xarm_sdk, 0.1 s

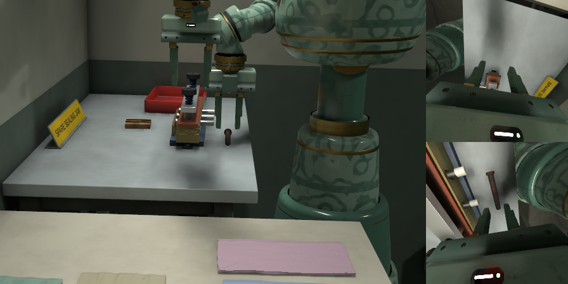R 241 -20 849, 0 -1 -100, -100 -2 0, 30. L 317 135 971, 0 0 -100, 100 -1 0, 50. Base. Camera 249 1390 1202, 2 -96 -27, -100 -2 3
right.set_servo_cartesian([240.5, -19.7, 849.2, -179.9, -0.4, -89.0])
right.set_gripper_position(236)
left.set_servo_cartesian([316.7, 135.2, 971.3, 179.9, 0.2, 89.5])
left.set_gripper_position(384)
base.move(0.0, 0.0, 0.0)

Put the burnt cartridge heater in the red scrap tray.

right.set_servo_cartesian([241.4, -20.1, 847.8, -180.0, -0.1, -88.8])
left.set_servo_cartesian([316.7, 134.9, 971.3, 179.9, 0.2, 89.5])
